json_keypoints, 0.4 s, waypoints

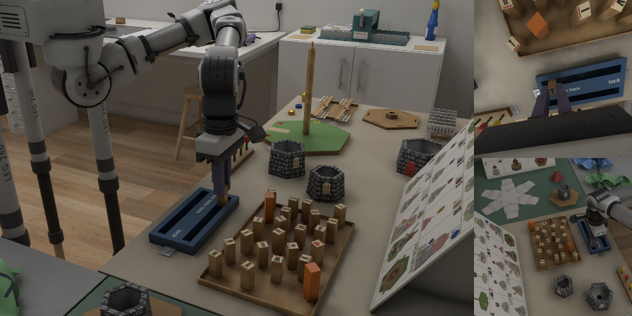R 602 -23 56, 1 0 -100, 3 -100 0, 15. Camera 987 -705 495, -41 80 -43, 89 46 0
{"arm": {"points": [601.0, -22.5, 176.0, 601.7, -5.1, 56.0, 602.8, -39.9, 56.0]}}

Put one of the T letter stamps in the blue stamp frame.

{"arm": {"points": [601.1, -22.4, 168.0, 601.5, 0.4, 48.0, 603.0, -45.4, 48.0]}}
